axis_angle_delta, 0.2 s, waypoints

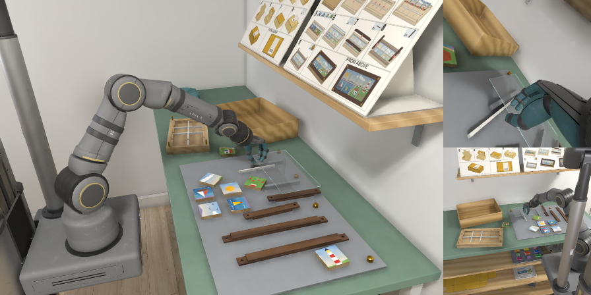R 585 190 56, 11 5 -99, 93 35 12, 16, tips 13 25 104, 18 54 105, 3 54 105. Base. Camera 245 -789 631, 19 87 -45, 97 -23 -3

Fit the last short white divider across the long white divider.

position: -0.4 0.3 -0.1; rotation: -0.32 0.55 0.77 15.6; gripper: 1.6; thumb: 0.0 -0.1 -0.1; index: 0.0 0.0 0.0; middle: 0.0 0.0 0.0
base: 0.0 0.0 0.0
